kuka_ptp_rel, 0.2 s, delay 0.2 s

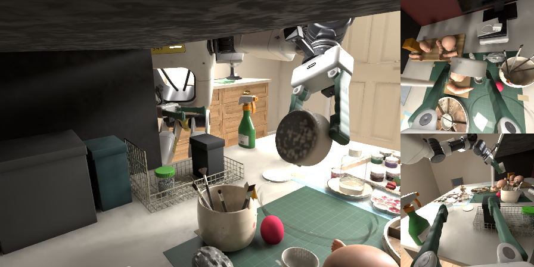R joints 69 16 -114 128 53 -26 -170, 326 163 183, 47 88 0, 88 -47 0, 106. L joints 110 52 -62 65 -58 -9 40, 840 482 243, 68 -19 -71, -63 -64 -43, 82. Torso joints 367. Camera 1275 395 377, -94 -21 -27, -20 98 -5

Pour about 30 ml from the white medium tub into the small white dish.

R: PTP_REL {A1 -0.08, A2 0.06, A3 -0.04, A4 0.20, A5 0.11, A6 0.05, A7 -0.28}
L: PTP_REL {A1 6.19, A2 2.51, A3 -0.18, A4 4.66, A5 -5.15, A6 -0.71, A7 4.80}
L: GRIP(69.5)
